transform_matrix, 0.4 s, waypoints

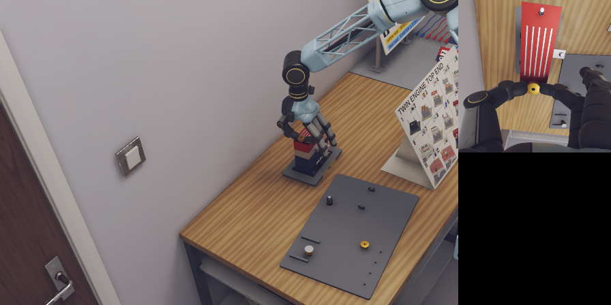R 792 19 156, 0 0 -100, -98 -18 0, 18, tips 0 -24 158, 30 95 176, 0 17 160, -30 94 176. Camera -174 1180 1424, 58 -50 -65, -73 -66 -14
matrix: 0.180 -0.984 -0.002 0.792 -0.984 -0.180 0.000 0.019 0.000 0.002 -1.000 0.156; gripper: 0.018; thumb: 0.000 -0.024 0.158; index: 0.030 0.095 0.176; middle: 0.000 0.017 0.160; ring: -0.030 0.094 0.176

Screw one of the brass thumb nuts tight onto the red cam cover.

matrix: -0.226 -0.974 -0.002 0.792 -0.974 0.226 0.001 0.019 -0.001 0.002 -1.000 0.156; gripper: 0.004; thumb: 0.000 -0.019 0.155; middle: 0.000 0.008 0.156
